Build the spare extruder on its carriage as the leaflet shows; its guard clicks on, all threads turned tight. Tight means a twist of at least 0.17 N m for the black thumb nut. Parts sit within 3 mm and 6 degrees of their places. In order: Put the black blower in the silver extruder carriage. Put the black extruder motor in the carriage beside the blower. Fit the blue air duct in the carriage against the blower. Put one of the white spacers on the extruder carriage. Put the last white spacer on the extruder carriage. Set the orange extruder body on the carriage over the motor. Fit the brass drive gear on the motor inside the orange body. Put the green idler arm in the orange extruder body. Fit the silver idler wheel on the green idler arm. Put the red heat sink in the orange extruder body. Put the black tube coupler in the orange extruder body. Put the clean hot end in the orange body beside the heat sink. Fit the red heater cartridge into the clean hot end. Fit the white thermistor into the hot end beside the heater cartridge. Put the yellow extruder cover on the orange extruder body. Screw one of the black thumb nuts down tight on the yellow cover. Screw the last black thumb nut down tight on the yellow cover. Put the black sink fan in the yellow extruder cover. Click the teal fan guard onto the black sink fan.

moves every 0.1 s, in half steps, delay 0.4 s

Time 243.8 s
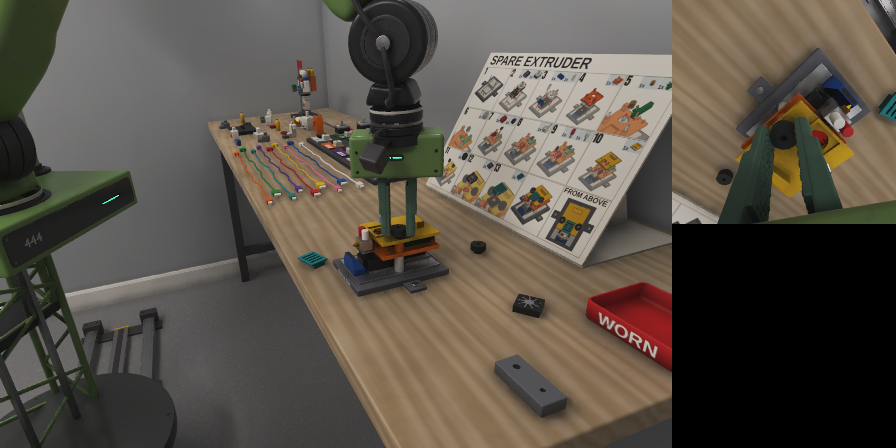C523 R516568385501600501403501525020e450411407

R500500500501582502500
R500500500501582502500
R500500500501580502500
R500500500501580502500
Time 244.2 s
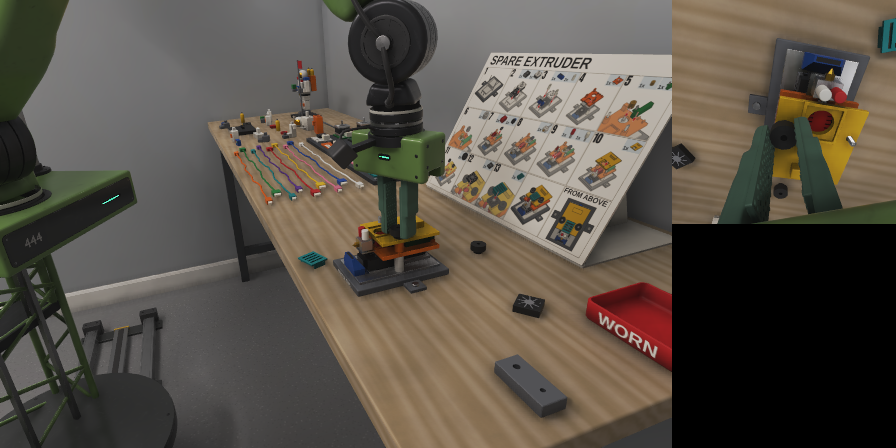C523 R516568385501600501435500576020e450411407

R500500500501580502500
R500500500501580502500
R500500500501580502500
R500500500501580502500
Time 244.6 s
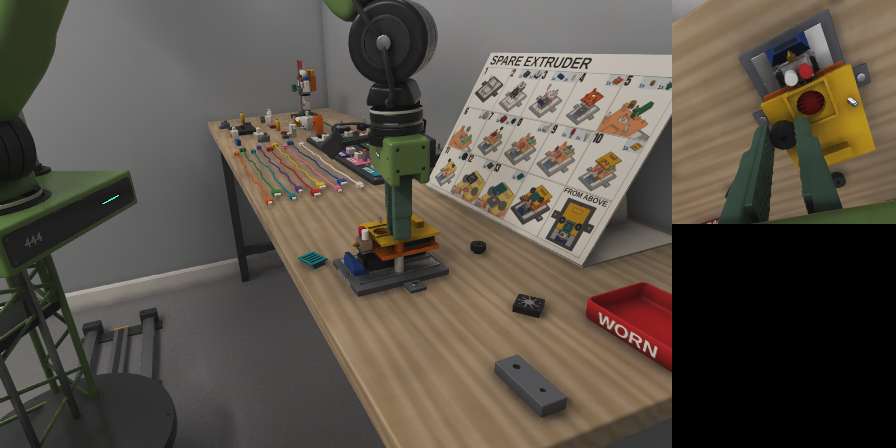C523 R516568385501600500492500600020e450411407

R500500500500580500500
R500500500500580500500
R500500500500582500500
R499500498500582500500
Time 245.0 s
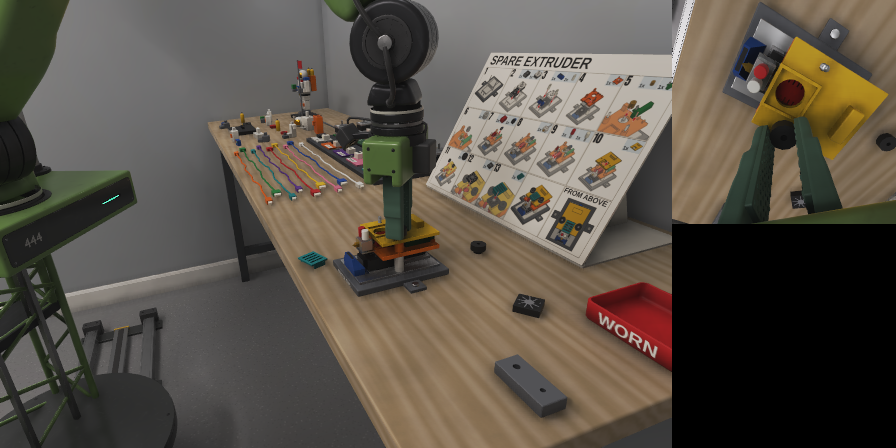C523 R516568385500600500551500586020e450412407

R500500500500580500500
R500500500501580502500
R500500500501580502500
R500500500500580500500
